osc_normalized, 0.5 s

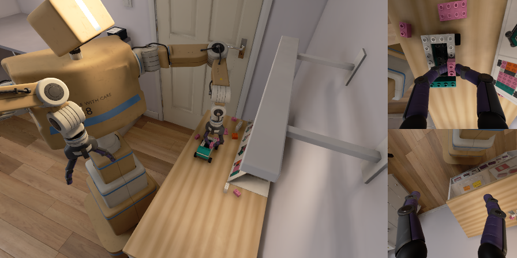R 282 -123 1043, 0 0 -100, 0 100 0, 126, tips 0 -74 146, 0 74 147. L 339 412 860, -1 0 -100, 90 43 -1, 8, tips 0 11 144, 0 -14 146. Base. Camera 811 -146 1660, -53 48 -70, 63 77 5

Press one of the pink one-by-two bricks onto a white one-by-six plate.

[0.005, 0.005, -0.001, 0.000, 0.000, 0.000, -1.00, 0.000, 0.000, 0.000, 0.000, 0.000, 0.000, 0.001, 0.005, 0.042, 0.000, 0.000, 0.000, 1.00, 0.000, 0.000, 0.000, 0.000, 0.000, 0.000, 0.000, 0.000, 0.000]
